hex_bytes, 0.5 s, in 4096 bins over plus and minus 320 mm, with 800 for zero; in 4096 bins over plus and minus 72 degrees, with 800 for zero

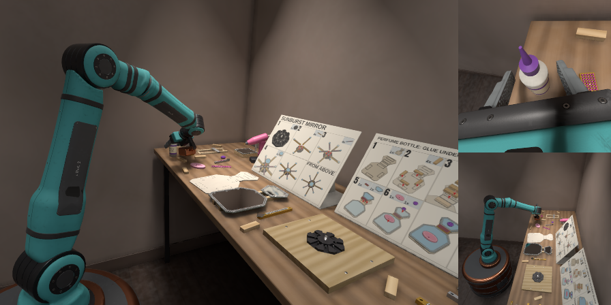R -282 345 1329, -59 60 54, 67 0 74, 70. Base. Camera 408, 1 27 96, 100 -6 0

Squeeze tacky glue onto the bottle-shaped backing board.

7F08077E48028958027E5800800800
